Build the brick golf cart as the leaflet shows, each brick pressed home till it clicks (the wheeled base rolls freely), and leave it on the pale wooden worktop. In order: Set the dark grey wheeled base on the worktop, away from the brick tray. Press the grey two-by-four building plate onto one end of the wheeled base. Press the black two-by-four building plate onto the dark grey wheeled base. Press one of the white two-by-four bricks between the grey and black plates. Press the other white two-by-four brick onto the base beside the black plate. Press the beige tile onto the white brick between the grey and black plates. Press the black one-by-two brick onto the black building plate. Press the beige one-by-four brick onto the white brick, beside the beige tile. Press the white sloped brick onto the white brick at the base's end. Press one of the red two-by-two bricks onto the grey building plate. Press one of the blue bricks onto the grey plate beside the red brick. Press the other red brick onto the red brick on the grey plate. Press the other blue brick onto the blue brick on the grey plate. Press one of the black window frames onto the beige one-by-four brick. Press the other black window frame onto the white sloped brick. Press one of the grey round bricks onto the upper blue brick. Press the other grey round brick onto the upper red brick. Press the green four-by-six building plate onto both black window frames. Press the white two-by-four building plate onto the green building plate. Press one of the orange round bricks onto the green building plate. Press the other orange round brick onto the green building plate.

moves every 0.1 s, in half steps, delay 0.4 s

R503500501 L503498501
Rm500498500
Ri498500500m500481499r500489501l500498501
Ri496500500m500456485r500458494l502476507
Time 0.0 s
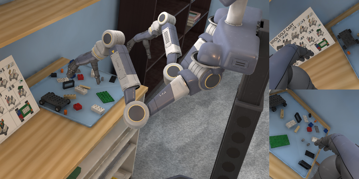C532 R529711671500600500405500532096t515488623i521606624m504606625r487607622l472604602e568699603 L471696576500600500595500468096t515512623i521394624m504394625r487393622l472396602e524692512

Ri495500500m502446462r502437467l506446496
Rm502460457r503451448l507440468
Ri498500500m502484470l505463455
Rl501490466
Rm500499494l500500486
Rm500499496r500500495l500501494
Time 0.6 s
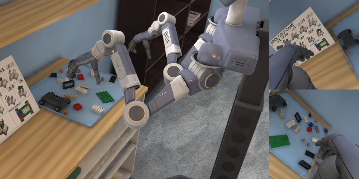C532 R529711671500600500405500532080t515488623i517606624m504560608r488561612l474575609e568699603 L471696576500600500595500468096t515512623i521394624m504394625r487393622l472396602e524692512

Rm500500497e504520517
R501498502e514548539
Re519560555
R504500502e522560560
Re523554561
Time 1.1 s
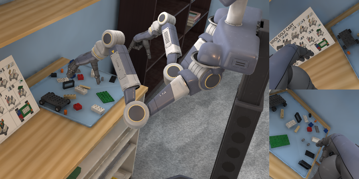C532 R529711671500600500405500532072t515488623i515605624m506543576r490540569l478538562e568699603 L471696576500600500595500468096t515512623i521394624m504394625r487393622l472396602e524692512

Re522546560
Re522540560
Re522534560
Re521528558
Re519524555
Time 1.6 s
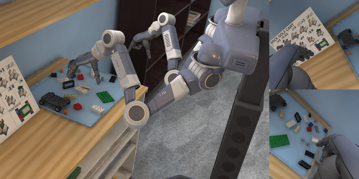C532 R529711671500600500405500532072t515488623i515606624m506544575r490540566l479539560e573714617 L471696576500600500595500468096t515512623i521394624m504394625r487393622l472396602e524692512

Re521520553
Re520516552
Re515510538
hold
hold
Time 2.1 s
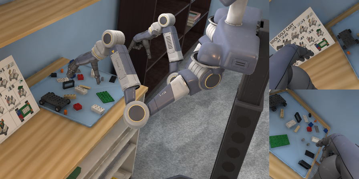C532 R529711671501600500405500532072t515488623i515606624m506544575r490540566l479539560e579723633 L471696576500600500595500468096t515512623i521394624m504394625r487393622l472396602e524692512

hold
R500496500
R496492501501500504500
R491482501501500509500e495498510
R486472500500500512500e490496518
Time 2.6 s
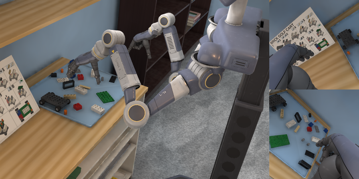C532 R530711671500600500405500532072t515488623i515606624m506544575r490540566l479539560e583725641 L471696576500600500595500468096t515512623i521394624m504394625r487393622l472396602e524692512

R478462500502500513500e487492523
R473454499502498518500e484490527
R472446497503498522500e484488534
R471438495504498524500e482486543
R471434493504496524500e484482549
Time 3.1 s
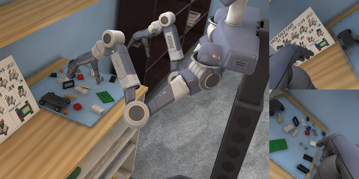C532 R527707671495600501405495532072t515488623i515606624m506544575r490540566l479539560e581725642 L471696576500600500595500468096t515512623i521394624m504394625r487393622l472396602e524692512

R472432490504494524500e486480555
R475432488505494523500e490478561
R478438485505494523500e496474567
R484446482505492518500e502472573
R489458479506490513500e507468577
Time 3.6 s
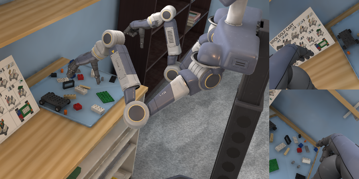C532 R517692670475597503408475529072t515488623i515606624m506544575r490540566l479539560e576721653 L471696576500600500595500468096t515512623i521394624m504394625r487393622l472396602e524692512

R493472478505492508500e515466578
R497490481505492504500e525466579
R502506484505492497500e533464576
R508524490502494492500e541462574
R511538495501498487500e546462570
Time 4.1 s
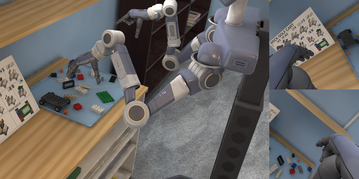C532 R510676665458591507412458521072t515488623i515606624m506544575r490540566l479539560e575713673 L471696576500600500595500468096t515512623i521394624m504394625r487393622l472396602e524692512

R517550503498500482500e549460564
R523558509496502479500e554460558
R529566515495506477500e556462549
R534566519495508477500e553464541
R538564521495508477500e552466535
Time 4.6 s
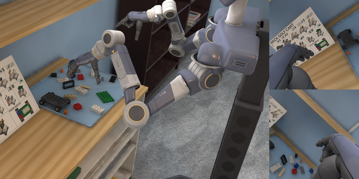C532 R511679662462592508409461515072t515488623i515606624m506544575r490540566l479539560e585702694 L471696576500600500595500468096t515512623i521394624m504394625r487393622l472396602e524692512

R538560521493510478500e547468529
R536554519494512480500e541470523
R534546519495510482500e534476516
R530536516495508484500e527480511
R524526511495508489500e520486508
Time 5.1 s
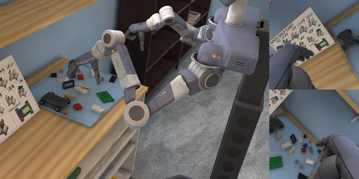C532 R518696666481598506404480521072t515488623i515606624m506544575r490540566l479539560e601692707 L471696576500600500595500468096t515512623i521394624m504394625r487393622l472396602e524692512

R516516506e512490504
R508506502499502498500
hold
hold
hold
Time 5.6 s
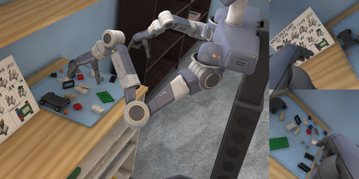C532 R528710671499600500405499532072t515488623i515606624m506544575r490540566l479539560e610686711 L471696576500600500595500468096t515512623i521394624m504394625r487393622l472396602e524692512

hold
hold
R503498498
hold
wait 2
B504500503
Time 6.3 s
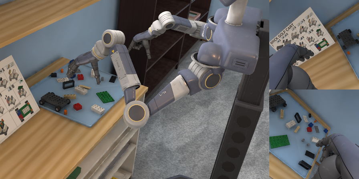C532 R529711671500600500405500532072t515488623i515606624m506544575r490540566l479539560e611686712 L471696576500600500595500468096t515512623i521394624m504394625r487393622l472396602e524692512

B513500511
B524500520
B535500529
B543500535
B547500538
B546500538
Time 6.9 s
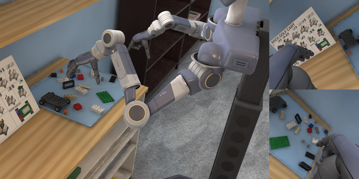C532 R528711671500600500405500532072t515488623i515606624m506544575r490540566l479539560e607686712 L470695575500600500595500469096t515512623i521394624m504394625r487393622l472396602e522692512

B543501536
B536501530
B526500522
B514500512
R508496502
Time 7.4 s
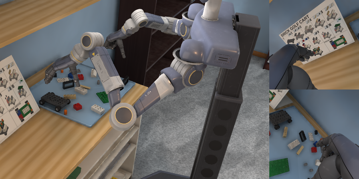C532 R493711664500600500402500518072t515488623i515606624m506544575r490540566l479539560e568686716 L448696562500600500598500482096t515512623i521394624m504394625r487393622l472396602e511692506

hold
hold
hold
hold
hold
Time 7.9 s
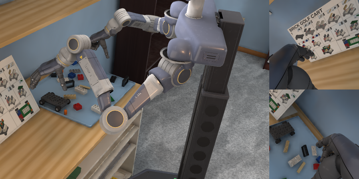C532 R476711658500600500401500511072t515488623i515606624m506544575r490540566l479539560e547685716 L439696553500600500599500489096t515512623i521394624m504394625r487393622l472396602e505692502

hold
hold
R504498499 L504498499
R502506499e497508499 L502508499e498508501
R500522500e497522499 L500522500e498522501
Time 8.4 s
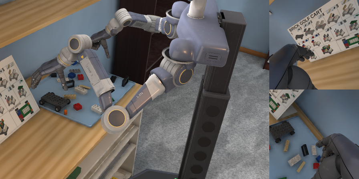C532 R476711658500600500401500511072t515488623i515606624m506544575r490540566l479539560e548686716 L439696553500600500599500489096t515512623i521394624m504394625r487393622l472396602e505692502

R500536500e499536498 L500536500e498536501
R502546499e502546499 L503546501e501544502
R503552501e503548498 L503550501e504548502
R503544501e502542499 L502542499e501542502
R502536499e497538499 L502538499e500538500
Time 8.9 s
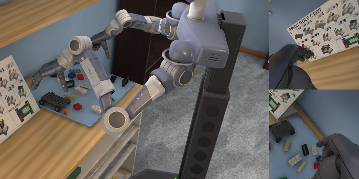C532 R477713658500600500401500511072t515488623i515606624m506544575r490540566l479539560e548688716 L440698553500600500599500489096t515512623i521394624m504394625r487393622l472396602e505695502

R502534499e497538499 L502536499e498538501
R502536499e497538499 L502536499e498538501
R503534501e497536499 L503534501e498536501
R503526501e494530502 L503524501e494530502
R502512499e494518502 L503510501e493516500
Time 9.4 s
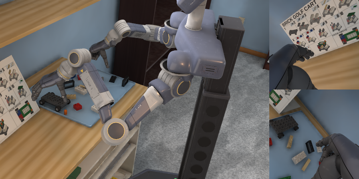C532 R477725659500600500401500511072t515488623i515606624m506544575r490540566l479539560e548700716 L440710553500600500599500489096t515512623i521394624m504394625r487393622l472396602e506707502

hold
hold
L503500498
hold
L501500502
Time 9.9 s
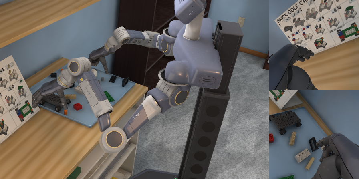C532 R477734659500600500401500511072t515488623i515606624m506544575r490540566l479539560e547709716 L440719553500600500599500489096t515512623i521394624m504394625r487393622l472396602e505715502

L501500509500502500500 B500501503
L499500520500504500500 B500502508
L497500528500504500500 B501503512
R502498499 L495500532500506500500 B501503515
L495500532500506500500 B501503515
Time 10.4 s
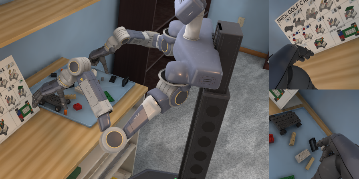C532 R477734658500600500401500511072t515488623i515606624m506544575r490540566l479539560e547709716 L440719553500600500599500489096t515512623i521394624m504394625r487393622l472396602e505715502

L499498527500504500500 B500503512
L501498516 B500502507
L502498506
hold
hold
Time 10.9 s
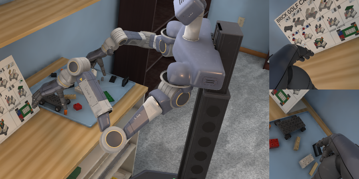C532 R474734653500600500400500507072t515488623i515606624m506544575r490540566l479539560e541709713 L439719553501600500599499489096t515512623i521394624m504394625r487393622l472396602e505714501

hold
hold
hold
L503498498 B500500499
L504498495 B500500497
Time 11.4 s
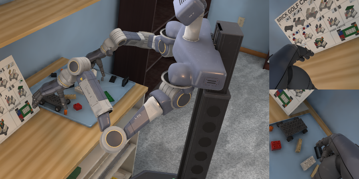C532 R472734650500600500400500505072t515488623i515606624m506544575r490540566l479539560e540709712 L440719553501600500599499490096t515512623i521394624m504394625r487393622l472396602e505714501

hold
L503500498
hold
hold
hold
hold
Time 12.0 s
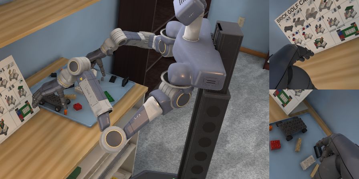C532 R473734651500600500400500506072t515488623i515606624m506544575r490540566l479539560e541709712 L440719553501600500599499489096t515512623i521394624m504394625r487393622l472396602e505714501

L502498499
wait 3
R498488497500496500500t500507502i500493502 L500502493501506502500
R491482494500492500500t500512501i500489501 L499504484504512502500
R478496488501482502500t500511501i500488501 L499508472507520503500
R465516483501472502500t500510499i500488495 L496514462509528506500
R460528479500468500500t500509494i500488487 L495514456512532507500
R457528478498466501500t500511487i500493490 L495514456512534507500
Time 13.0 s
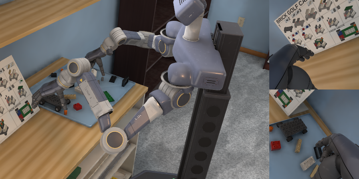C532 R472733651500600500400500504066t515491624i515601625m506544575r490540566l479539560e540708712 L439719552500600500599500486096t515512623i521394624m504394625r487393622l472396602e506714500

R455528479498466501500t500509486i500497492 L493516457512534504500
R457530478500464500500t500503493i500498495e478502488 L493514457511534502500
R457530478499464503500t500502498i500497498e474498486 L492514455512534504500
R456528481499466503500t500501498i500499498e473504484 L493514457512534504500
R458528480499466503500 L495514456511534502500
